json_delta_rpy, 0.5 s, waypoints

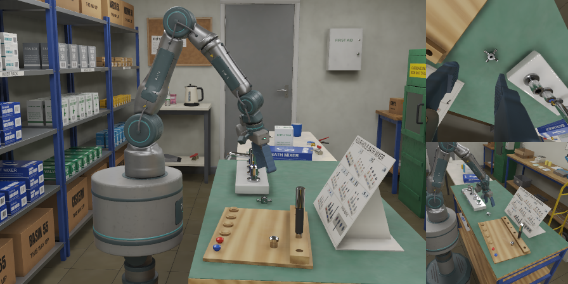R 472 17 145, 18 20 -96, -43 90 10, 70. Base. Camera 395 -1672 528, -6 98 -17, 100 6 0

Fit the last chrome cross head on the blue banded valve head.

{"arm": {"position": {"x": -8.4, "y": -29.8, "z": -27.2}, "rotation": {"roll": 5.5, "pitch": -13.3, "yaw": 37.0}}, "base": {"forward": 0.1, "left": -0.1, "turn_left": 0.0}}
